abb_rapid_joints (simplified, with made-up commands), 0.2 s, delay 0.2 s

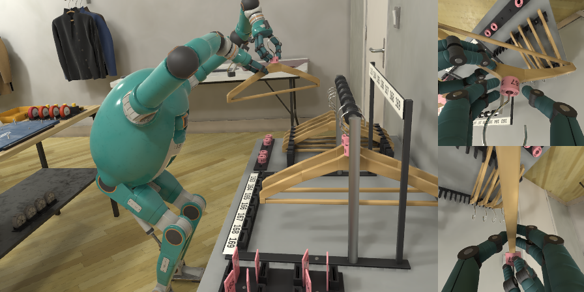R joints 148 66 -76 124 77 -60 -25, 502 37 307, 62 53 -57, -64 77 3, 6, tips 0 -11 145, 12 12 146, -12 12 146. L joints 145 68 -64 96 -74 88 121, 536 77 356, 39 -35 -85, 62 79 -4, 35, tips 0 26 145, 12 -26 146, -12 -26 147. Torso joints 301. Base. Camera 752 -1446 547, -28 90 -33, 96 26 -10
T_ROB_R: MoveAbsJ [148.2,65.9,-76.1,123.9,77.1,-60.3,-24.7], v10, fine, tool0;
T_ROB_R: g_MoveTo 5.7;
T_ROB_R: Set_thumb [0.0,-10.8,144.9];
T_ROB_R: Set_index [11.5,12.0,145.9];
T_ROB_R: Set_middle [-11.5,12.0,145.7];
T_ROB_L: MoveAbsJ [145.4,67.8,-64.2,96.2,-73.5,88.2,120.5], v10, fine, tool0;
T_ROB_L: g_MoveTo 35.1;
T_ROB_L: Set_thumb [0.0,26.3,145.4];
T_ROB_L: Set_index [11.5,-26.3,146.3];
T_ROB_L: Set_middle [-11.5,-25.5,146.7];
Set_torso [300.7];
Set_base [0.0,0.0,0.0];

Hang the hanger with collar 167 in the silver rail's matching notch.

T_ROB_R: MoveAbsJ [150.6,64.6,-76.7,126.8,74.1,-67.4,-14.6], v60, fine, tool0;
T_ROB_R: g_MoveTo 0.0;
T_ROB_R: Set_thumb [0.0,13.4,131.8];
T_ROB_R: Set_index [11.5,-8.5,136.4];
T_ROB_R: Set_middle [-11.5,-9.8,133.9];
T_ROB_L: MoveAbsJ [145.9,72.1,-62.4,100.3,-71.1,89.8,121.5], v150, fine, tool0;
T_ROB_L: g_MoveTo 41.8;
T_ROB_L: Set_thumb [0.0,30.2,145.3];
T_ROB_L: Set_index [11.5,-28.6,146.2];
T_ROB_L: Set_middle [-11.5,-28.8,146.6];
Set_base [-0.1,-0.2,0.0];
